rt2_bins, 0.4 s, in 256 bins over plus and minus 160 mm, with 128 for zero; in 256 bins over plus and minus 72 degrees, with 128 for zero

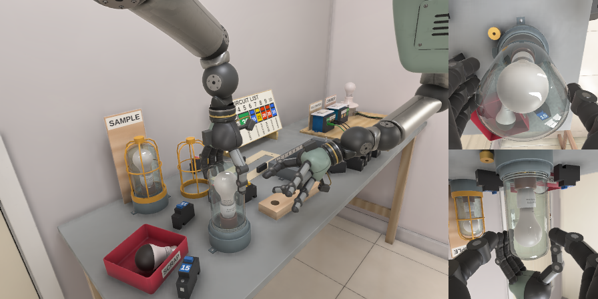R 346 116 149, 61 71 -34, -76 65 -1, 57, tips 0 -38 145, 23 100 131, 0 36 146, -23 99 132. L 420 211 179, 0 1 -100, -97 25 0, 95, tips 0 57 145, 23 -55 147, 0 -56 146, -23 -56 146. Base. Camera 34 656 494, 61 -70 -38, -77 -63 -6

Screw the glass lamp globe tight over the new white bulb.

0 128 128 128 128 128 128 140 128 128 128 128 128 128 128 128 128 128 128 128 129 128 128 127 128 152 101 128 119 128 128 135 128 128 130 129 128 135 128 128 128 128
